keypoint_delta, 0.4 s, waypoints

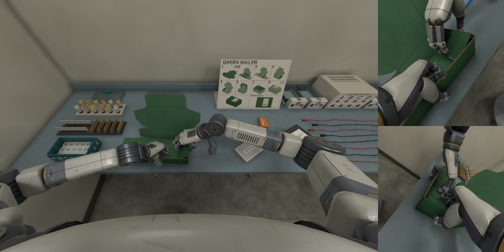R -15 587 317, -11 99 2, -99 -11 4, 47, tips 15 23 123, 21 85 125, 4 86 125, -13 82 122, -28 77 109. L -136 619 280, 7 99 -9, -42 -5 -91, 46, tips 15 -17 124, 20 -80 125, 4 -76 123, -12 -76 121, -27 -77 109. Base. Head 0 52. Camera 637, 0 78 62, 100 0 0

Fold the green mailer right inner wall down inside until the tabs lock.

R504514504495498496525505495t500500500i500490500m500492500r500499500l500500500 L499491497489496479505503509t500510500i501494500m500489502r500488500l500489500 B500500500 E499500
